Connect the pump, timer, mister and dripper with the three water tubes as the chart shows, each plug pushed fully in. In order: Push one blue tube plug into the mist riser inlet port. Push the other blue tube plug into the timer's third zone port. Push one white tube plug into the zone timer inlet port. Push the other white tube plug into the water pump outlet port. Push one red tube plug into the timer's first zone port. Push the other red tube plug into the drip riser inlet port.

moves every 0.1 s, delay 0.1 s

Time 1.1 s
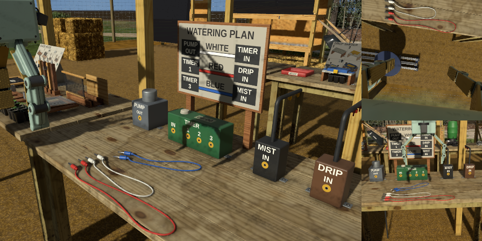C520 R414557405500600500572500431176e323402430

hold
B500498503
B500495510
B500489521
B500483531
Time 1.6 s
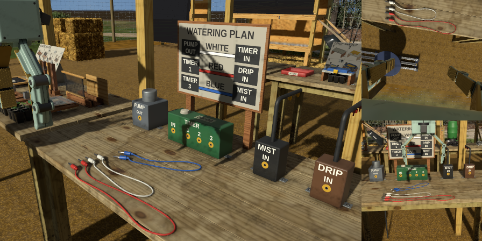C520 R415557407500600500573500432176e323402431

B499477541
B498472549
B497467558
B495463565
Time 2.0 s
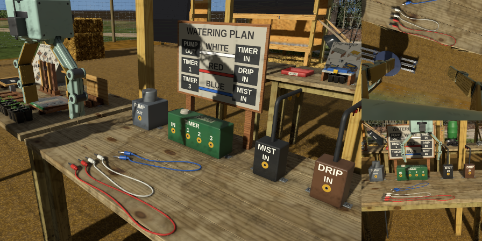C520 R428557425500600500583500444176e334402434

B493460571
B491457575
B487456578
B484456579
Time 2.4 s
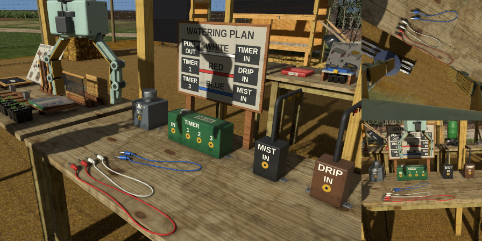C520 R440557450500600499593500464176e346402439

B482456580
B479458579
B477461576
B477464572
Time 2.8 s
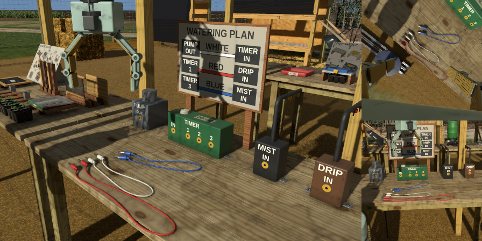C520 R442557475500600499599500487176e355402442

B477469567
B477473561
B480477554
B482482546
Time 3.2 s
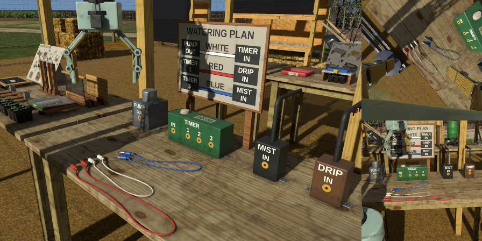C520 R439557493500600499600500506176e358402443

B485487536
B490491526
B494495516
hold
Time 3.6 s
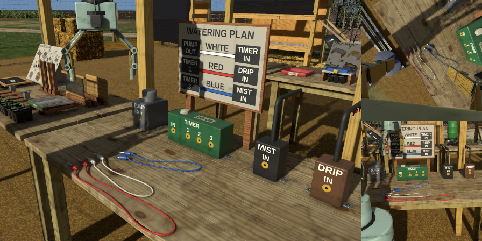C520 R434557500500600499599500514176e359402444

hold
hold
hold
hold
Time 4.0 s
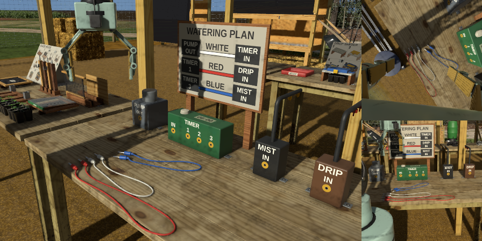C520 R434557500500600500599500514176e359402444

R500501501500500500460
R503506503500498500460
R506513506501495500460
R512526511502489500460
R515536514502483501460
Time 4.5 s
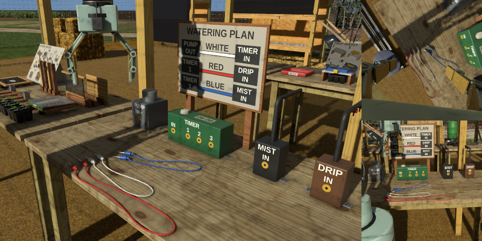C520 R436561502500600501598500520151e363405447

R517544516503478501460
R516546515504475501460
R515545514505473501460
R514545514505472501460
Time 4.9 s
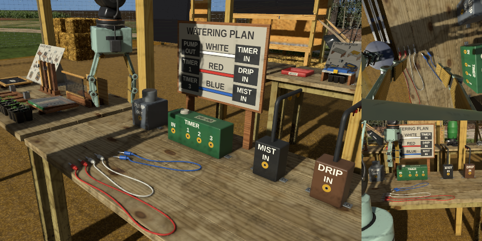C520 R443580508496600503585502552093e379416456

R513545512505471502460
R512546510504472502460
R511549510504474502471
R508548509504475502500
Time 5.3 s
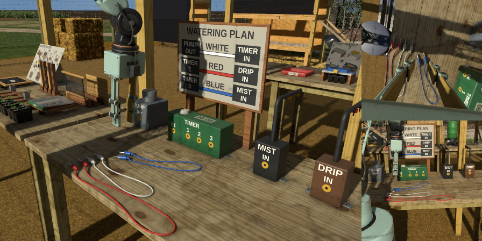C520 R449601514489599505555502583035e394432465

R507542507503480501500
R505535505502486500500
R502524502502492500500
R501515501501496499500
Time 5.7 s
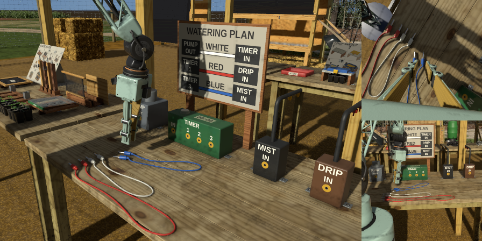C520 R451618517484599504530501595028e403444471

R501506500
hold
hold
hold
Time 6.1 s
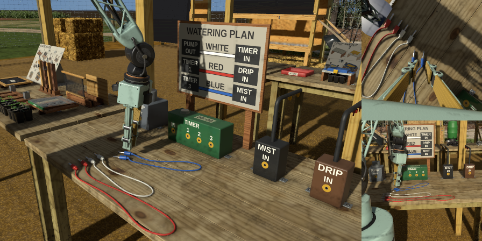C520 R452620517485599504528500596028e404444472

hold
R500502501
R500504502
R501505503500499500500
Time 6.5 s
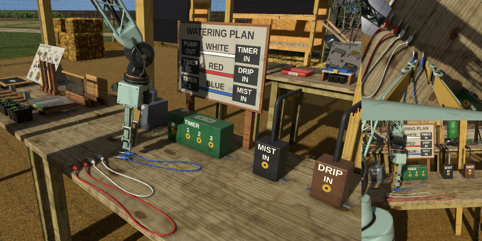C520 R452621517485599504529500596028e404445472

R501505502
R500505501
R500506501
R500505501
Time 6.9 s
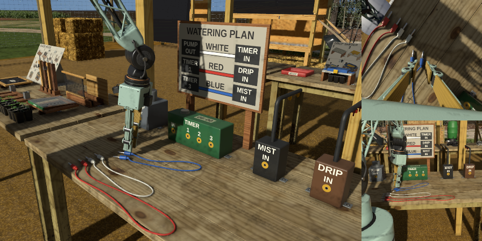C520 R452623518485599504528500596028e405447473

R500506500500499500500
R500505500
R500505500
R500505500
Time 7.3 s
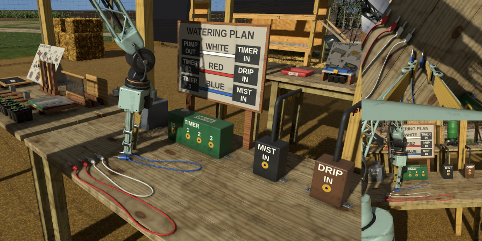C520 R452626518485599504527501596028e406448474

R500505500
R500505500
R500504500
R500503500
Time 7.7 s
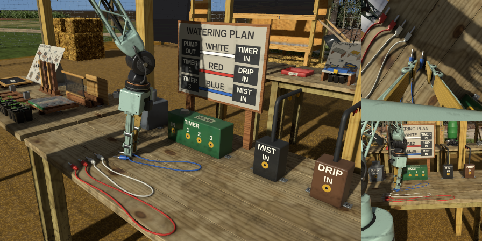C520 R452628518485599504527500596028e407449474

R500503500
R499503500
R499503500
R500503500
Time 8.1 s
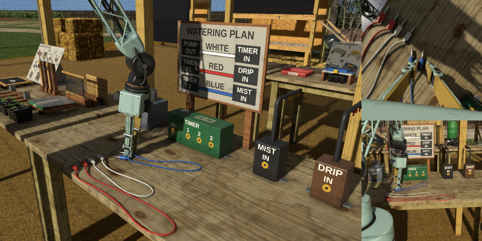C520 R452629518485599504527500596028e407450475

R501503500
R501503500
R500500500
hold
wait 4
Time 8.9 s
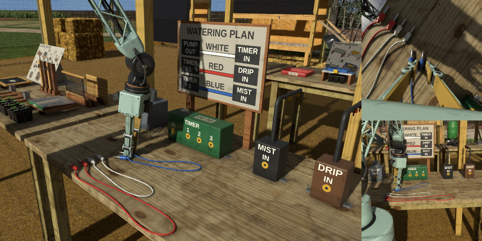C520 R452629518485599504527500596028e407450475

R501500500500500500472
R501499500
R500499500
hold
hold
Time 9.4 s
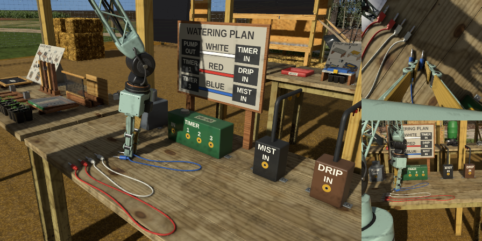C520 R452629518485599504527500596015e407450475

hold
hold
hold
hold
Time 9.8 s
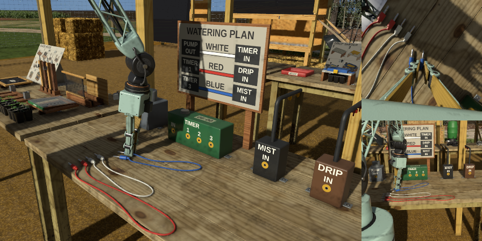C520 R452629518485599504527500596014e407450475

hold
hold
R501493501
R505485502500501500500
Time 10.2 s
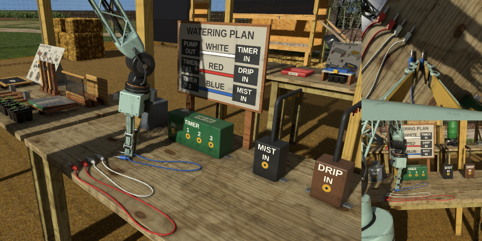C520 R452629518485599504527500596014e407449474

R517477505500506500500
R531475507500511500500
R543479500500517501500
R550487489501522500500
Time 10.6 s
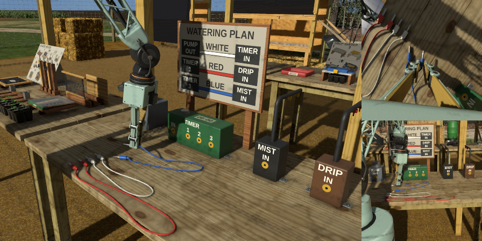C520 R461619520486599505538501592014e408448471

R551493480501525500500
R548494475501527499500
R545497472500528498500
R543497471500528498500
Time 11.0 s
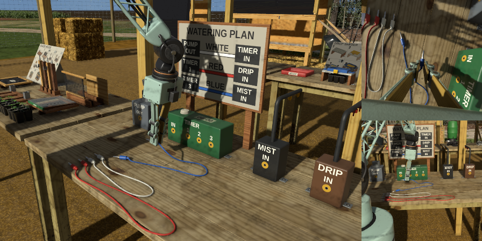C520 R482615511487599511570501571014e417452460

R541499471500529498500
R539499470499529498500
R538500469499529498500
R537501469499530499500
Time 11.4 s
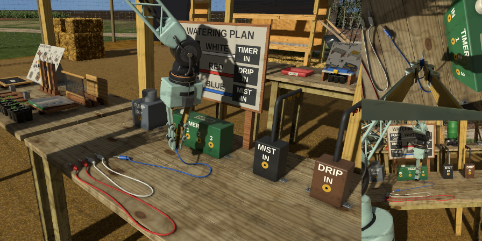C520 R500615499493599515594501535014e424454450

R537502468500530499500
R537502468499529498500
R538501467499529498500
R538502467499528498500
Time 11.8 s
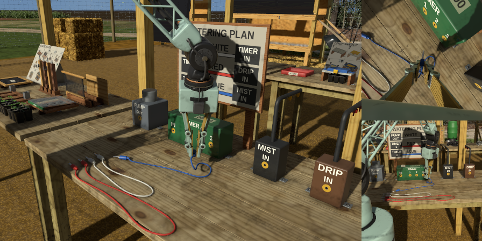C520 R516615485500599516600501491014e430458442

R539503466499528499500
R540503466499527499500
R543504465499525498500
R545504466499523498500
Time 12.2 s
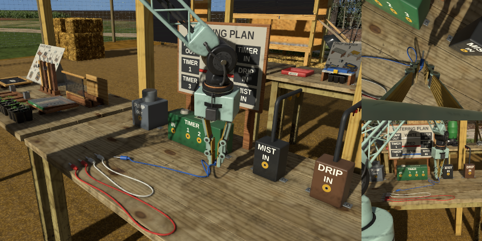C520 R531616472505599514589502455014e435463436

R546506473499519498500
R545506483499514498500
R538505498499507497500
R528503509
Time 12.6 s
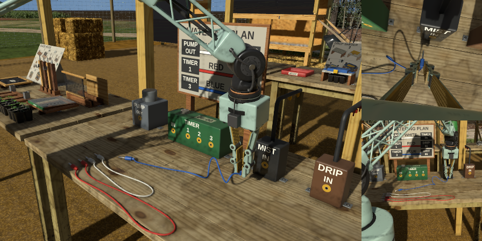C520 R552618460508599511572502431014e445479430

R518502513
R510501510
R504500505
hold
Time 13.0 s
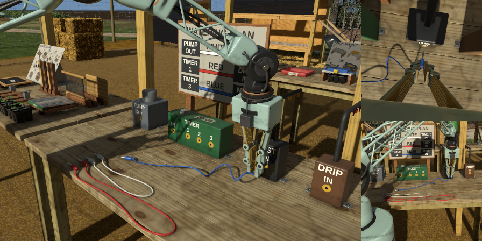C520 R559618464510599510572500431014e447484432

hold
R500500502
R501499504
R502499505
